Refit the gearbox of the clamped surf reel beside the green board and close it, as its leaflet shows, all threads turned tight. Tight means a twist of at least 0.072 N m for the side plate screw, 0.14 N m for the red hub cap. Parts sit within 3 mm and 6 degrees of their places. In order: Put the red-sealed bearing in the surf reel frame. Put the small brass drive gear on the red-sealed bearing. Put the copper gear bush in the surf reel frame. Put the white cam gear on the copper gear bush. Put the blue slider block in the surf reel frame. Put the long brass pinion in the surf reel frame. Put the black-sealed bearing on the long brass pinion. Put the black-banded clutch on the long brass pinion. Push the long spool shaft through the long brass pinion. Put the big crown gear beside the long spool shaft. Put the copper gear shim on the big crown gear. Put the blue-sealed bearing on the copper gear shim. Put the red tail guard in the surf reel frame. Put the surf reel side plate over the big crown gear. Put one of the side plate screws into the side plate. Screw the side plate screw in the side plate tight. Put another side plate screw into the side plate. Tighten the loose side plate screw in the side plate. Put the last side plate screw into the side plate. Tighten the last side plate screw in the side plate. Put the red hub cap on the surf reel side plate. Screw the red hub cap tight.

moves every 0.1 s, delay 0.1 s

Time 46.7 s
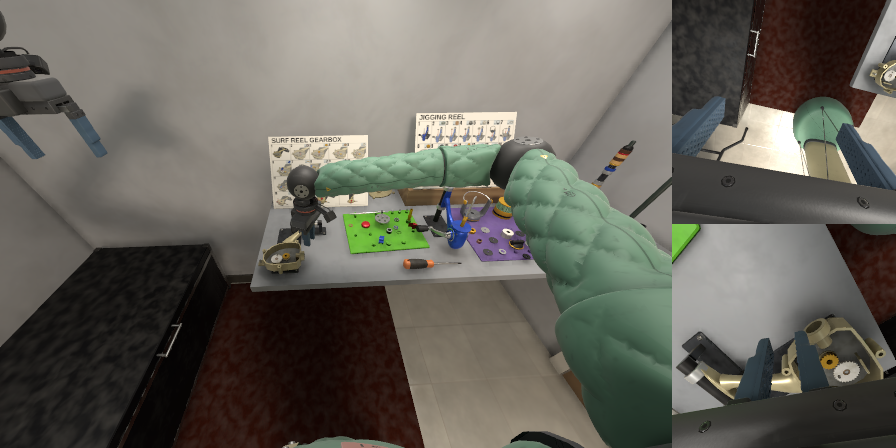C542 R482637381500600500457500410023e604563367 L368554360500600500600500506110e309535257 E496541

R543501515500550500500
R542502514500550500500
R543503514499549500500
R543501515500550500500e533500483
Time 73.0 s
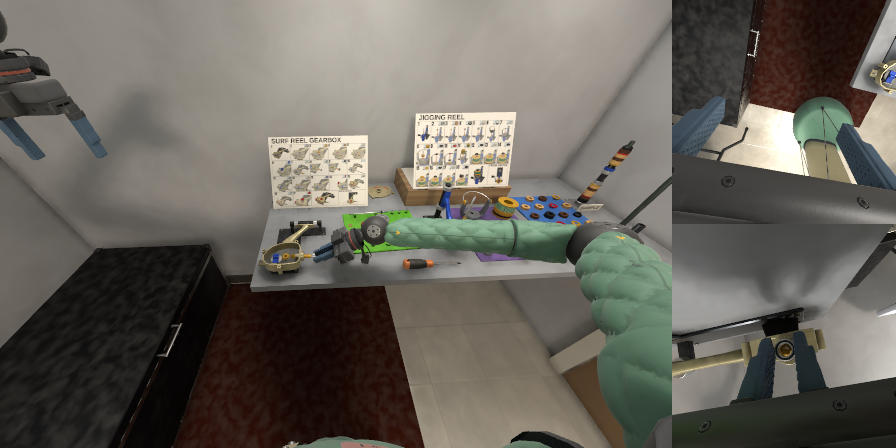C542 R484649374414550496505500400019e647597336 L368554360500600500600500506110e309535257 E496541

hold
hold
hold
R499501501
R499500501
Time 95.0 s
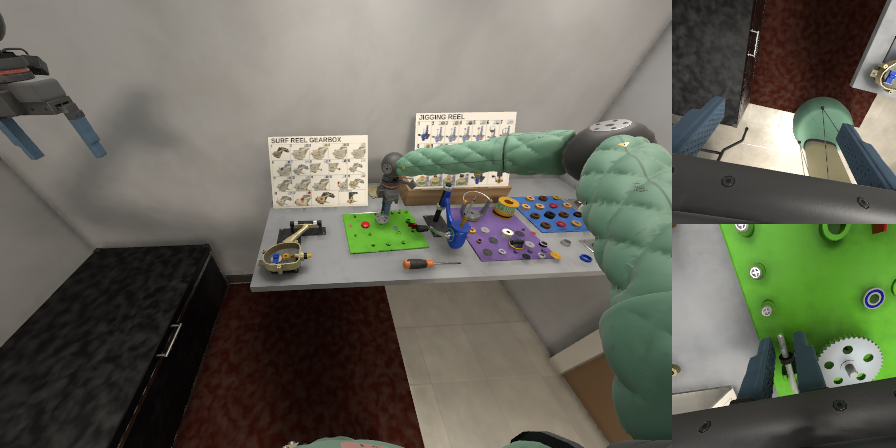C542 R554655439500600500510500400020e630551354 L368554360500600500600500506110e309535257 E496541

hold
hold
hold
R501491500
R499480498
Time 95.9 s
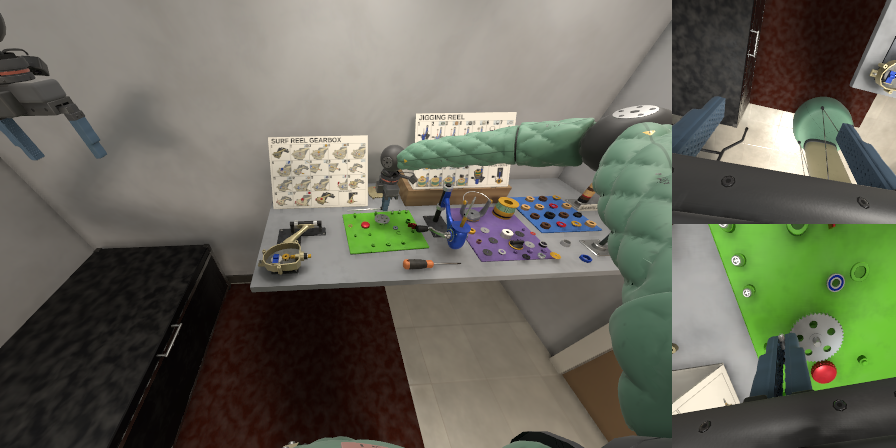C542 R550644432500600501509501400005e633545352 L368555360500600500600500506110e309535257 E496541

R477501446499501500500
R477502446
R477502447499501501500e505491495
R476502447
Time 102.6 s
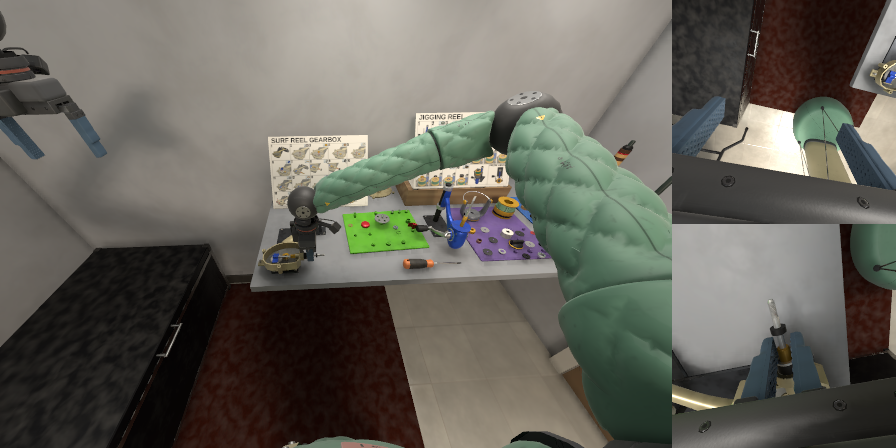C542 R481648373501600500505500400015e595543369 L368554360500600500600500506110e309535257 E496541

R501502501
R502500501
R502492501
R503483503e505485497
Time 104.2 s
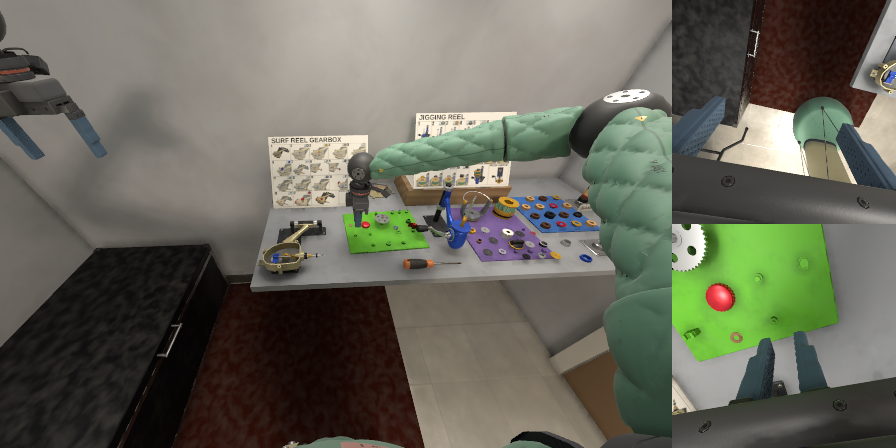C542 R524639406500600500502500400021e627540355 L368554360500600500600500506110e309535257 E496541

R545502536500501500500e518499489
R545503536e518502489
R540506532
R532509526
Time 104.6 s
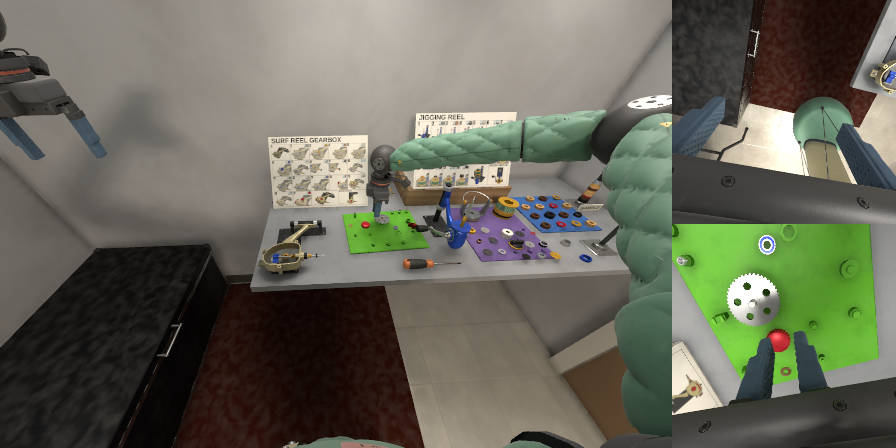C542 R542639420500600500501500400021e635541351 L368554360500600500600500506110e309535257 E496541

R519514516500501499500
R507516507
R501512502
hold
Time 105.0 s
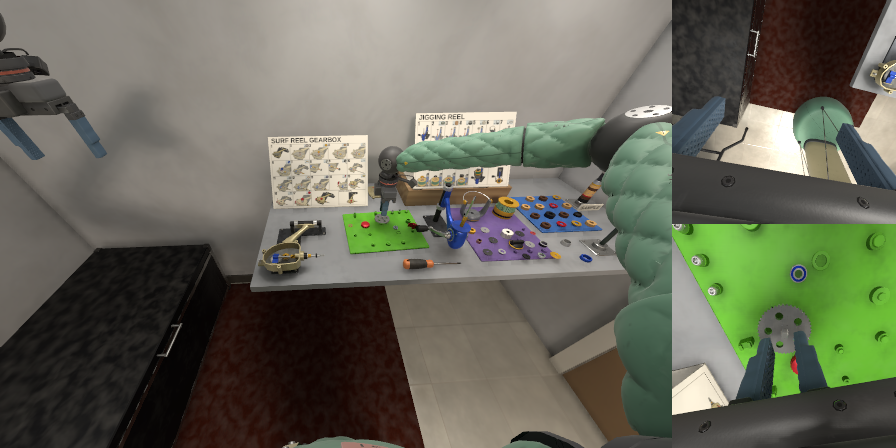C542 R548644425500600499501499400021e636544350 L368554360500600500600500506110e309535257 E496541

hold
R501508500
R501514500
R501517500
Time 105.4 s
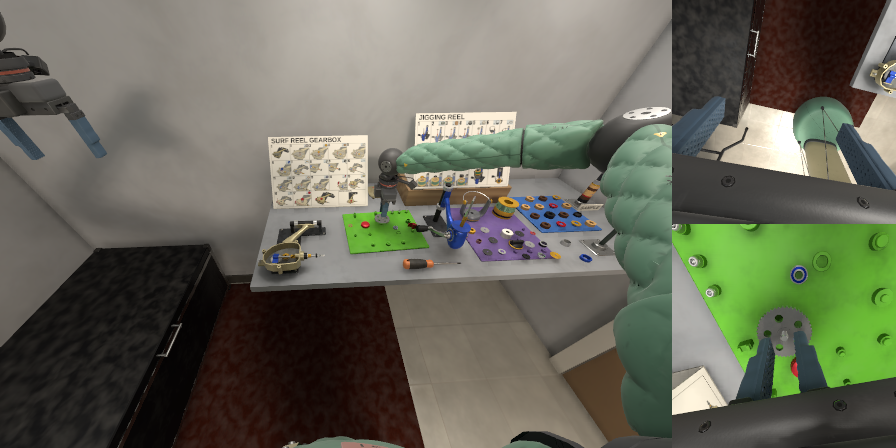C542 R548646425500600500501500400021e636545350 L368554360500600500600500506110e309535257 E496541

R501514501
R501509501501500501500
hold
hold
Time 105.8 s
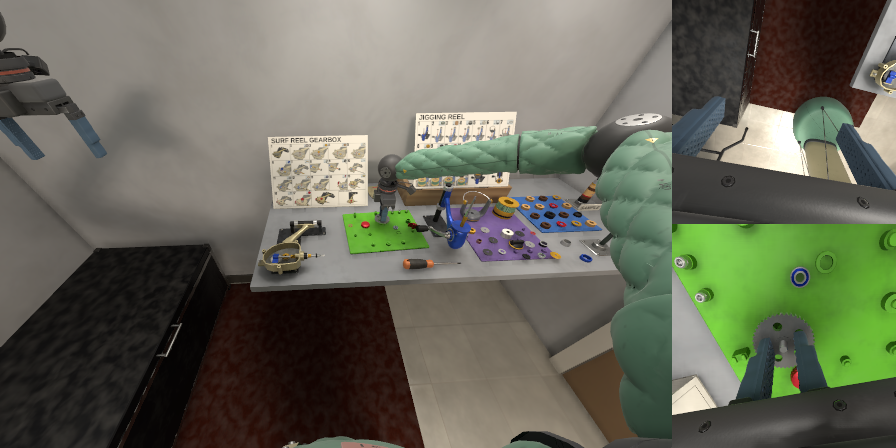C542 R548650425500600501501501400021e636548350 L368554360500600500600500506110e309535257 E496541

R501502501499500500479
hold
R500502501500500500500
hold
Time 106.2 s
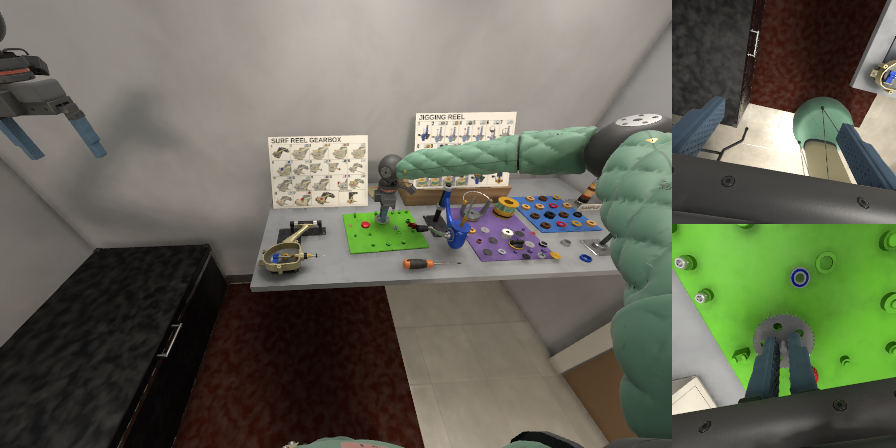C542 R548650425500600500501500400007e636548350 L368554360500600500600500506110e309535257 E496541

hold
hold
R501491501e503490497
R500479501e504486496
R495467498e504480495
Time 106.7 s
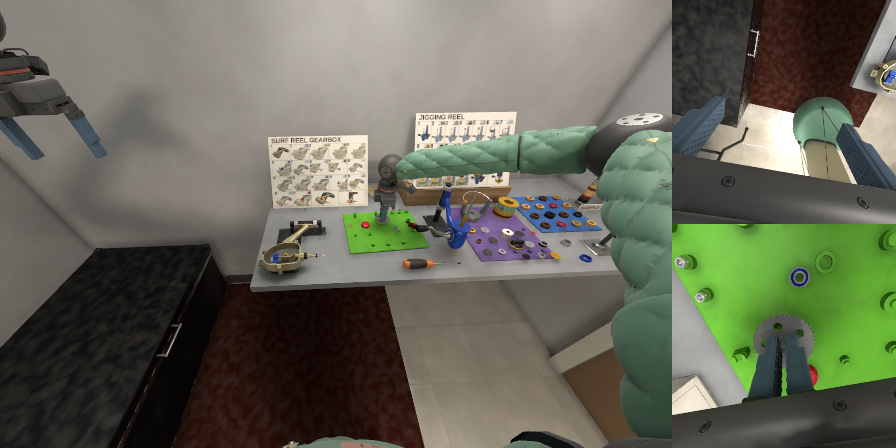C542 R548649425500600500501500400006e636547350 L368554360500600500600500506110e309535257 E496541

R489462494499501500500e501478496
R477466487
R465476480
R457489476
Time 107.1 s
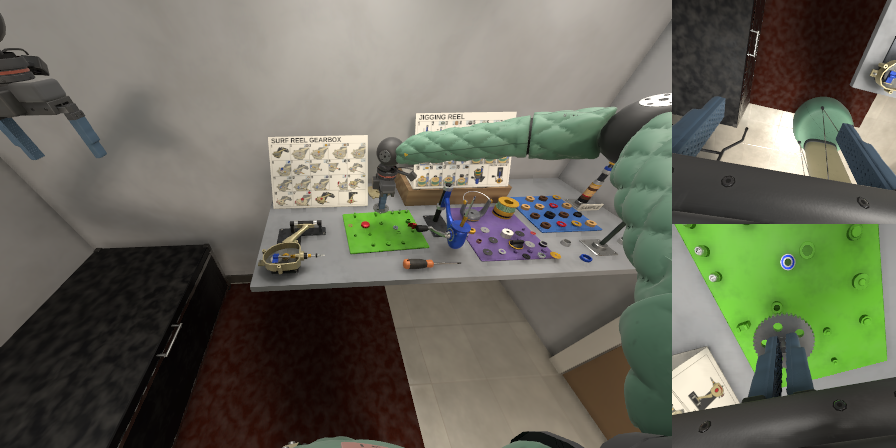C542 R543634422500600500500500400006e636539349 L368554360500600500600500506110e309535257 E496541

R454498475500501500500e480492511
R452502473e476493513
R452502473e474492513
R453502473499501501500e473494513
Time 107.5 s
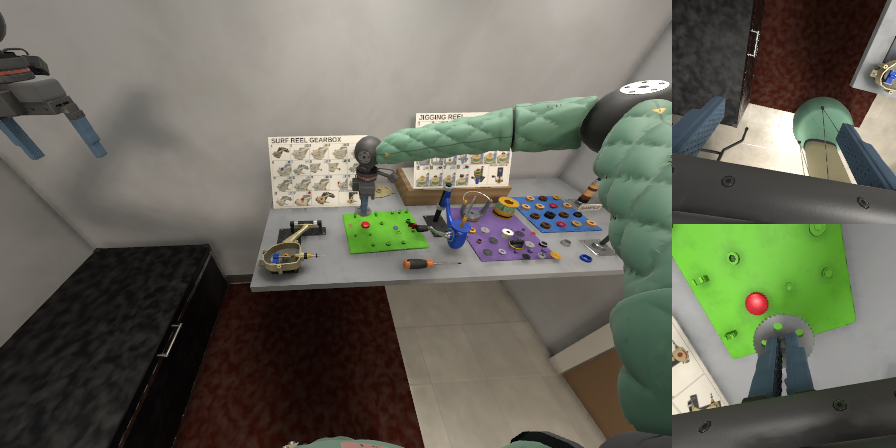C542 R524631411500600500499500400006e627536354 L368554360500600500600500506110e309535257 E496541

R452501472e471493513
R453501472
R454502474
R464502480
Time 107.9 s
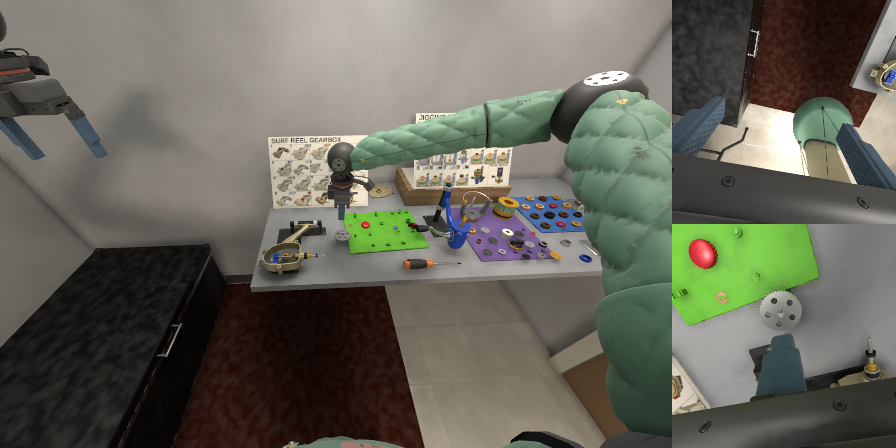C542 R504630400500600500498500400000e615534360 L368554360500600500600500506110e309535257 E496541

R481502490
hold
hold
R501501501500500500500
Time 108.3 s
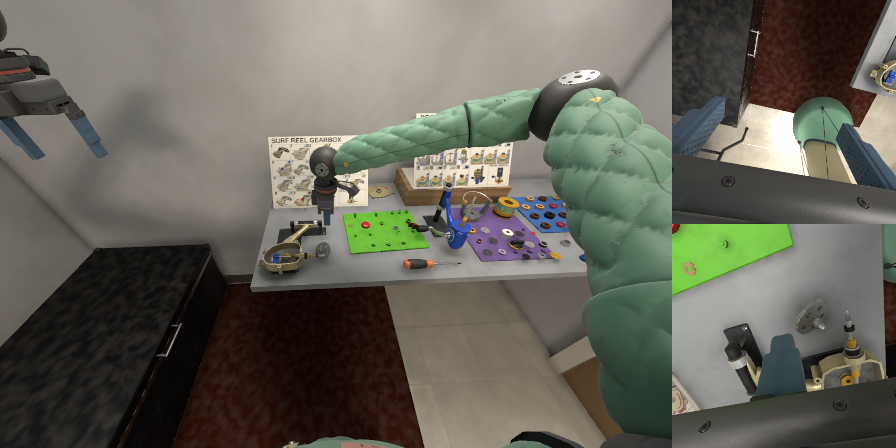C542 R495630394500600500498500400000e609534363 L368554360500600500600500506110e309535257 E496541

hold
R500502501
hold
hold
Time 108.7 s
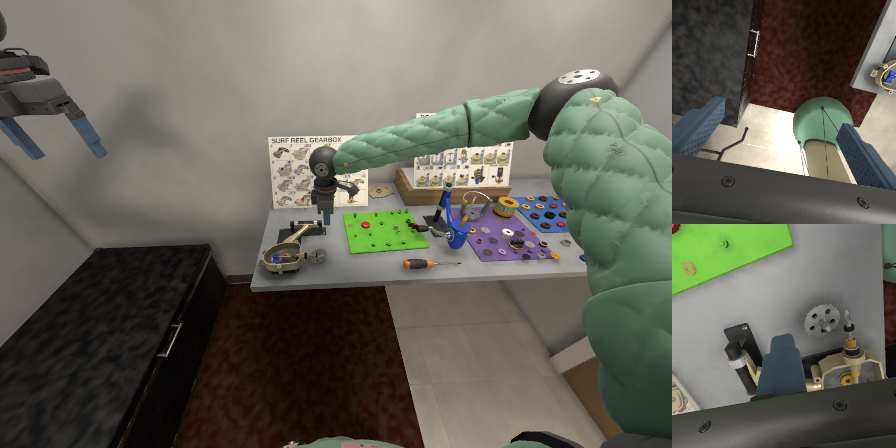C542 R495630394500600500498500400000e608534363 L368554360500600500600500506110e309535257 E496541

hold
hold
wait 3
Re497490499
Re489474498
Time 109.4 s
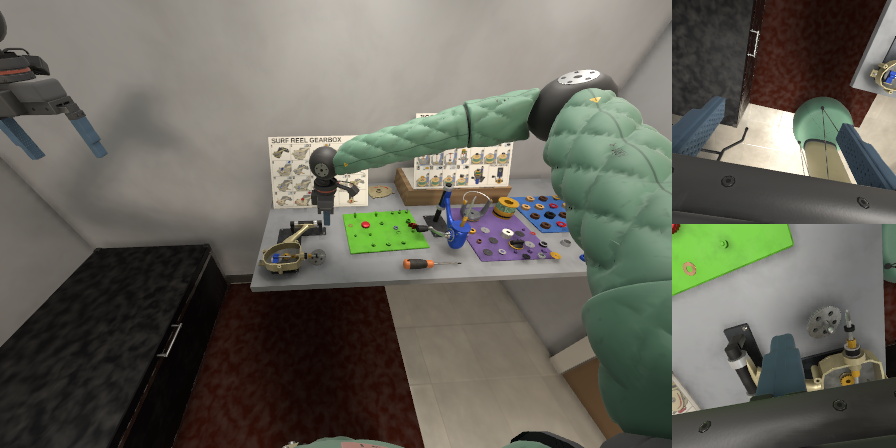C542 R495631394500600500498500400000e608534363 L368554360500600500600500506110e309535257 E496541

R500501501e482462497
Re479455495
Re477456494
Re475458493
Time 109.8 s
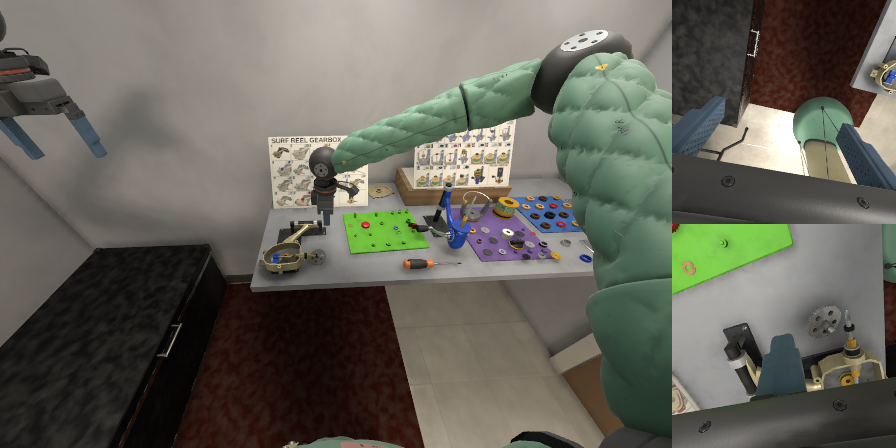C542 R494631394500600500498500400000e602521362 L368554360500600500600500506110e309535257 E496541

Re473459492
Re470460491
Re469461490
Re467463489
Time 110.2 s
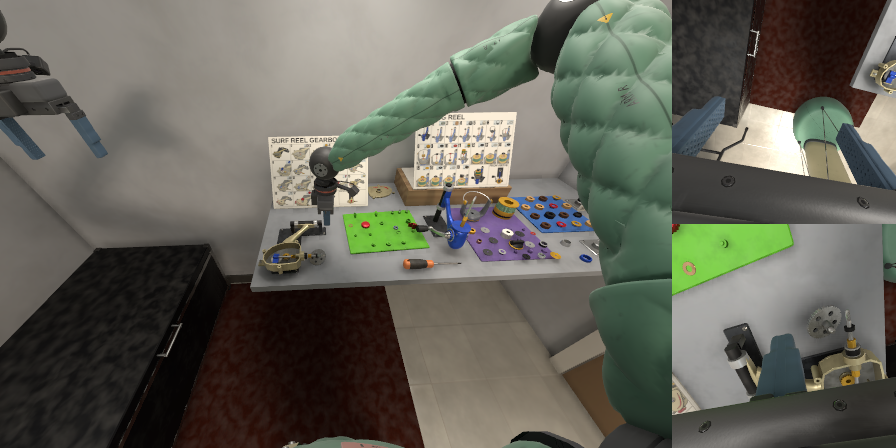C542 R495631394500600500498500400000e591505359 L368554360500600500600500506110e309535257 E496541

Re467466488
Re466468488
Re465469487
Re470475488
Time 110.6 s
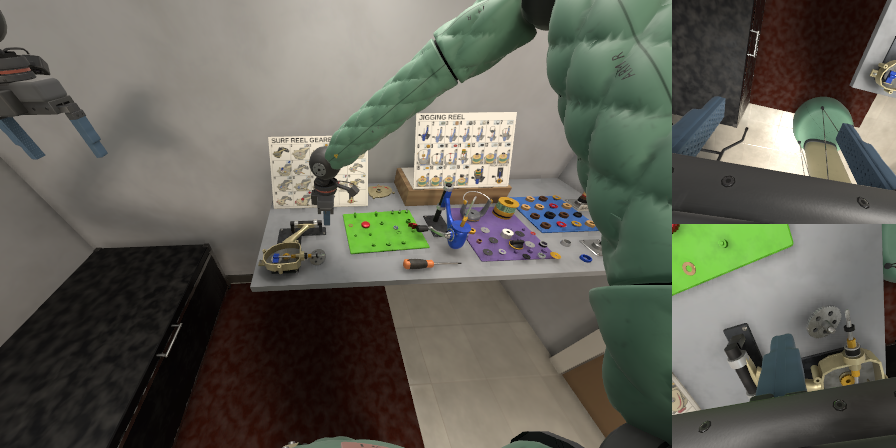C542 R495631394500600500498500400000e578492355 L368554360500600500600500506110e309535257 E496541

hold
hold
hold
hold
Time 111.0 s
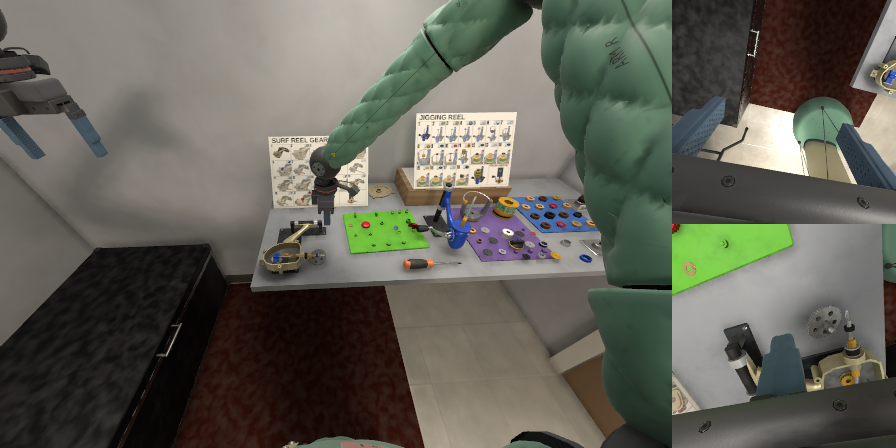C542 R495630395500600500498500400000e571486353 L368554360500600500600500506110e310535257 E496541

hold
R498509499499492509540
R496517496498485518540e550529511
R497523495497481524540e566547514
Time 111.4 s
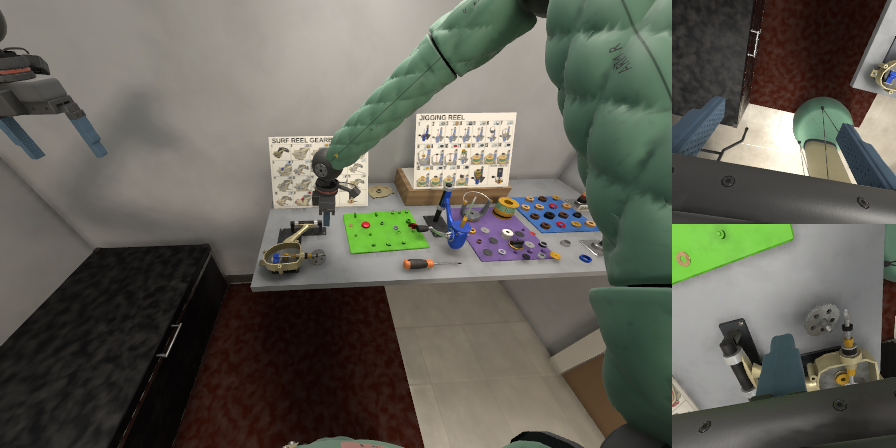C542 R494632394492600499505499400000e575488354 L368554360500600500600500506110e310535257 E496541

R496524494495479526540e575565514
R496523493494479525540
R496521493492480524529
R496519492491481522500
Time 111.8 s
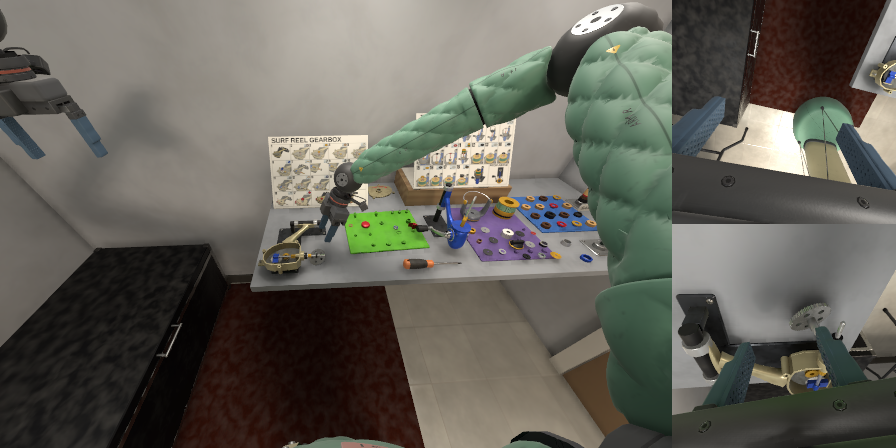C542 R491641391462591486534499406069e603514359 L368554360500600500600500506110e309535257 E496541

R498519492490482521500
R499519491488482521500
R500519491487481520500e517576497 Le499501497
R499518491487483518500e505561498
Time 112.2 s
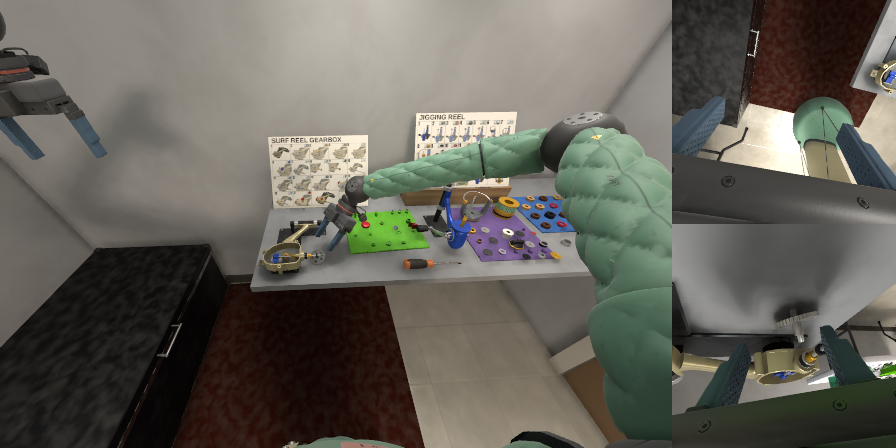C542 R490647387444573461557499418069e621549359 L368554360500600500600500506110e309535257 E496541

R496516491489487514500
R497512493493492508500
R499506497497496504500
R501501501499499501500
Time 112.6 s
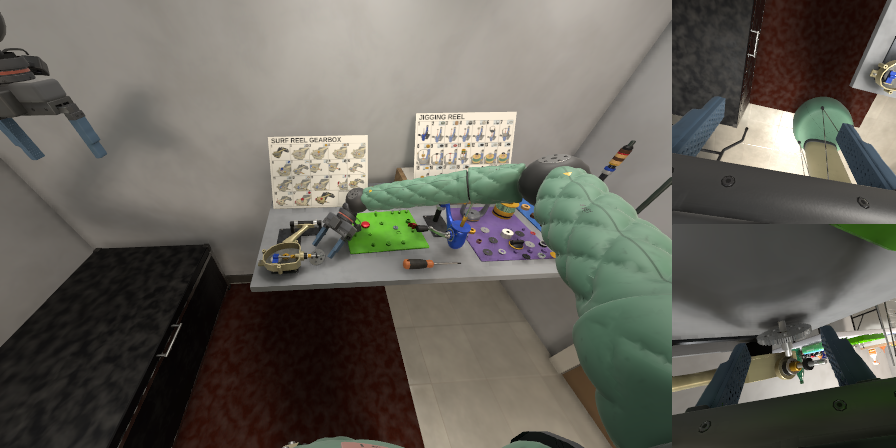C542 R489653383441557443570500429069e621570359 L368555360500600500600500506110e309535257 E496541

hold
hold
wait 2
R495507495500501500500
R490512490
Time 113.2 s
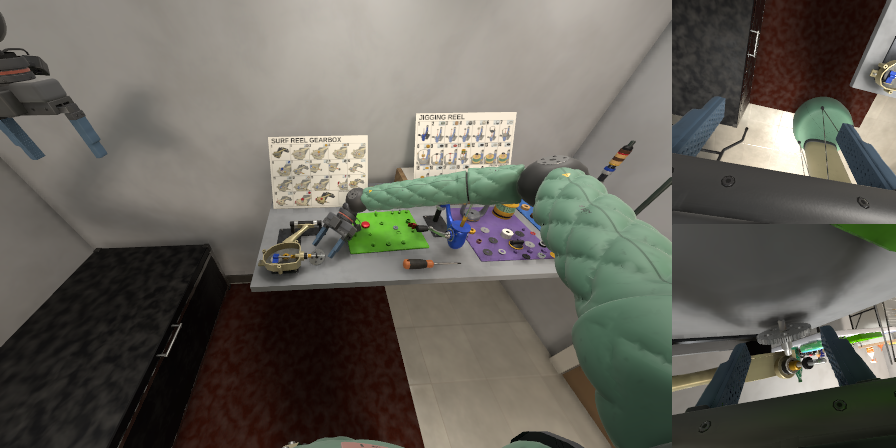C542 R489653384441557442570500429069e621571359 L368554360500600500600500506110e309535257 E496541

R488515489
R491512492
R495508495
hold
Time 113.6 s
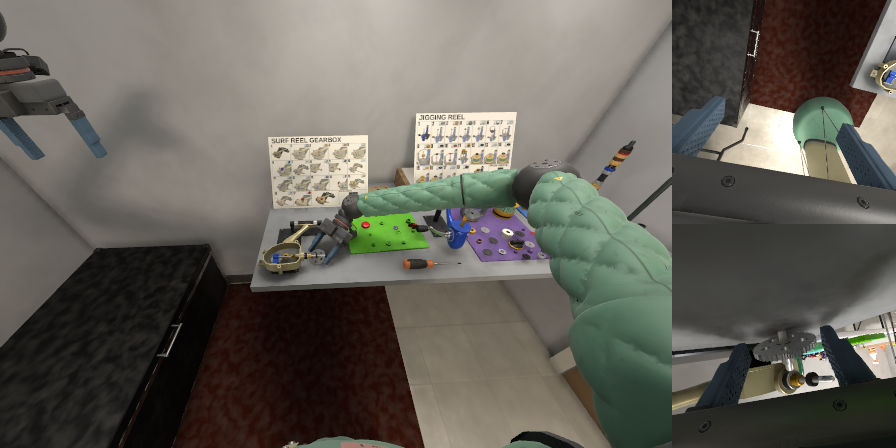C542 R485657380441557443570500428069e619574360 L368554360500600500600500506110e309535257 E496541

hold
R500501501500500500460
R500501501500500500460
R501502501500500500460
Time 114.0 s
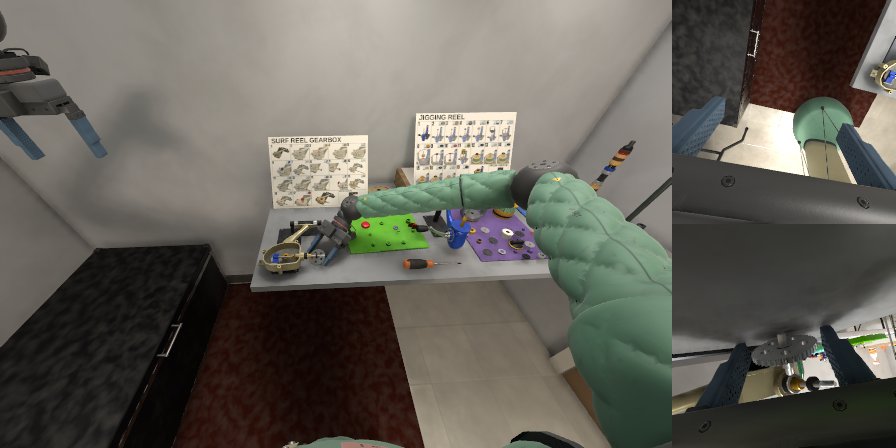C542 R484657379441557443570500428069e618574360 L368554360500600500600500506110e309535257 E496541

R501502501500500500460
R501502501500500500490
R501502500500500500490
R501502500500500500490
hold
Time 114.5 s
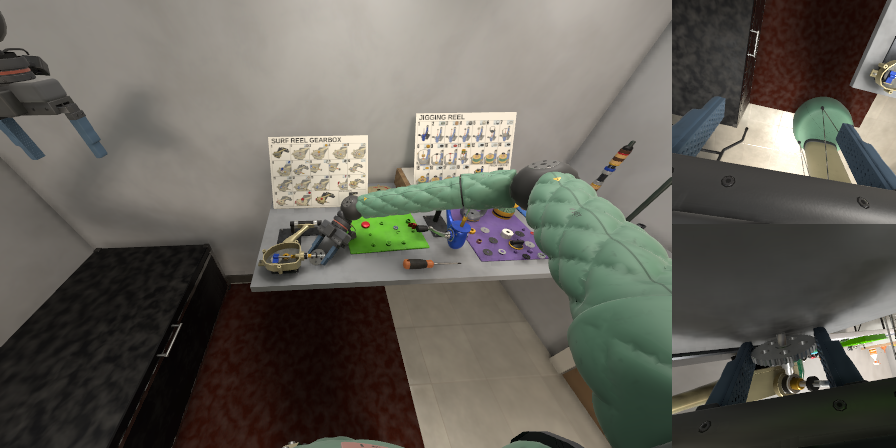C542 R484657379441557443570500428057e618574360 L368554360500600500600500506110e309535257 E496541

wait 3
R506496507
R512491512500500499500
R515488514503499497500
R513491512506497494500e499472503
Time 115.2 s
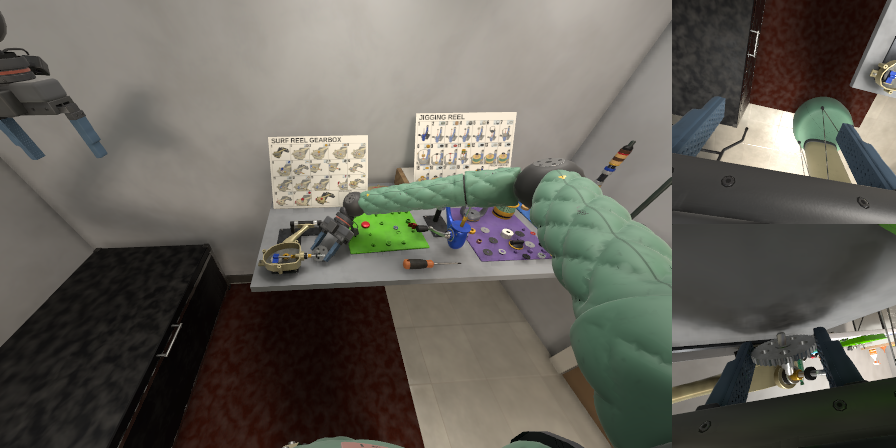C542 R487655382442558443570500428057e620572359 L368554360500600500600500506110e309535257 E496541

R510495509510496491500
R508498507512495489500
R508499506513494488500
R508499507513494488500
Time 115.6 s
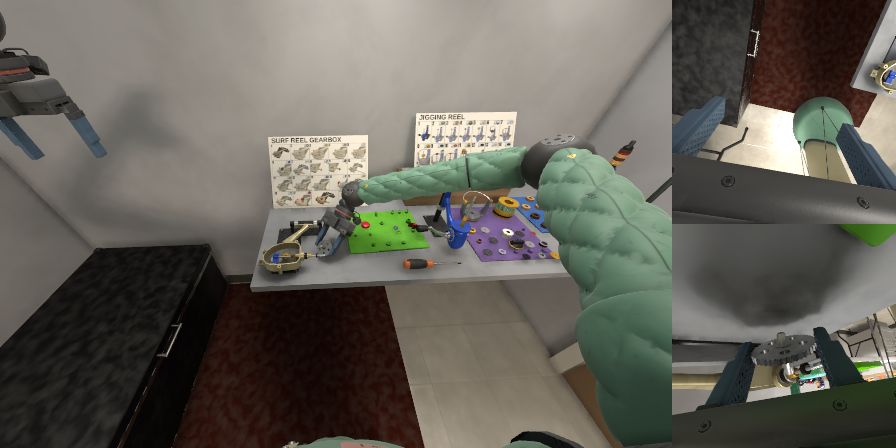C542 R491652385454573450574500433057e618560361 L368554360500600500600500506110e309535257 E496541

R508499507514495488500
R508498508515495488500e482458504
R508497508514494489500e480457503
R508497508514494489500e479459502
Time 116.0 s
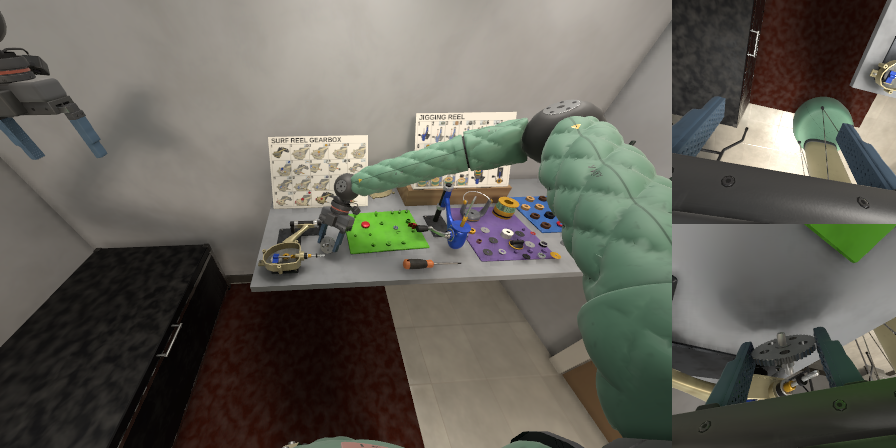C542 R495651387471588463579500439057e612545363 L368554360500600500600500506110e309535257 E496541

R508497507515494489500e482462500
R508497507515494490500e486471499
R508498507515495490500e490480499
R507499508515495491500e494486499
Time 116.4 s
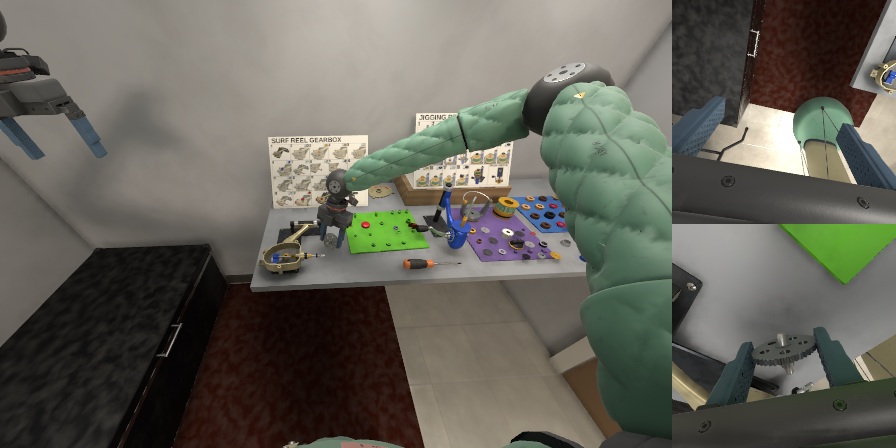C542 R498649390487597481584500446057e605531364 L368554360500600500600500506110e309535257 E496541

R506499507516494491500e494490500
R505500507515494491500e493495501
R504501506516495491500e493496501
R504501506516495492500e490492501
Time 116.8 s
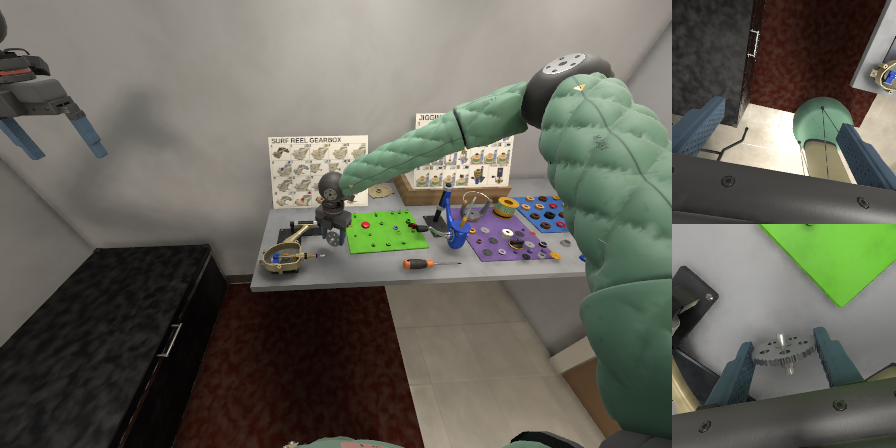C542 R500648393501600502588500453057e602528364 L368554360500600500600500506110e309535257 E496541

R503501505516494492500e490494502
R503502504516494492500e491500503
R502504504516495493500e489501503
R502504504517495493500e489506504
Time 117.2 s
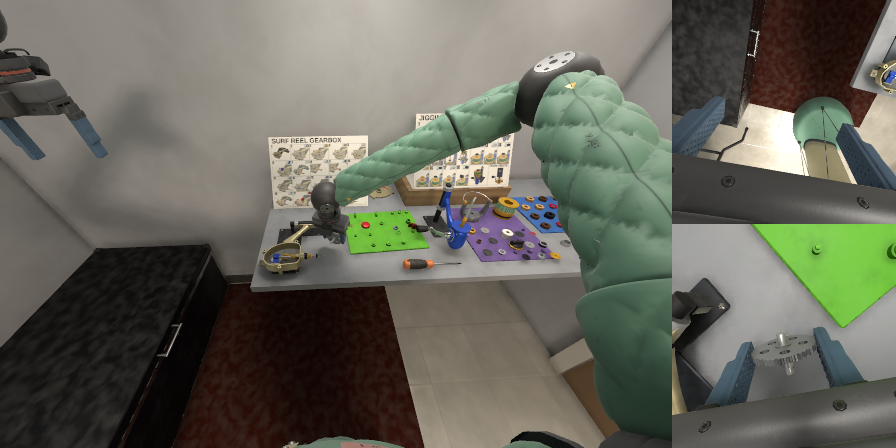C542 R501648394511596525592500460057e599527365 L368555360500600500600500506110e309535257 E496541

R500504503517494493500e490511505
R500506502517494494500e488508505
R499506502517495495500e483504505
R499506502517495495500e486511505
